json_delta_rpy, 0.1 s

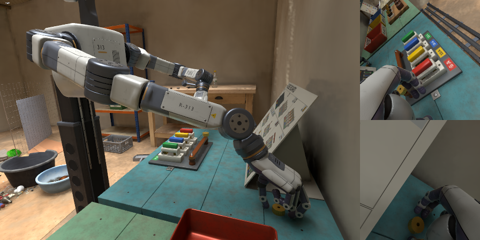R 783 -236 815, 0 0 -100, 99 -11 0, 39, tips 15 20 124, 24 73 125, 6 74 125, -10 40 66, -21 39 60. L 441 201 897, 0 0 -100, -3 100 0, 37, tips 15 -21 124, 23 -72 125, 6 -73 126, -10 -40 66, -21 -40 59. Base. Camera 734 -684 1138, -38 89 -25, 92 38 -5

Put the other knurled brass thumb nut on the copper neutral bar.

{"right": {"grip": 0.38, "thumb": {"thumb_x": 0.0, "thumb_y": 2.5, "thumb_z": 0.0}, "index": {"index_x": 0.0, "index_y": -2.3, "index_z": -0.1}, "middle": {"middle_x": 0.0, "middle_y": -2.3, "middle_z": 0.0}}, "left": {"position": {"x": 0.8, "y": -0.8, "z": 0.0}, "rotation": {"roll": 0.0, "pitch": 0.0, "yaw": 1.5}}}
